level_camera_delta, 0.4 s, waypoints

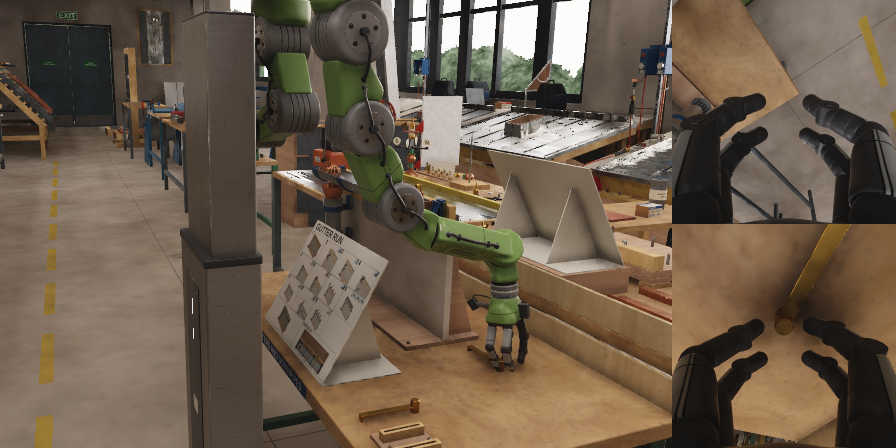R 396 616 1350, 11 99 -8, 61 0 79, 35, tips 18 -25 147, 18 26 147, -18 25 147, -18 -25 147. L -324 295 1913, 0 100 0, -98 0 22, 33, tips 19 24 146, 18 -25 147, -18 -24 147, -18 24 147. Base. Camera 647, 0 22 97, 100 -2 0

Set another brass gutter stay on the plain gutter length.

R500503499500500500499t500499500i500501500m500500500r500500500 L500500500500500500501t500500500i500499500m500501499r500500500 B500500500
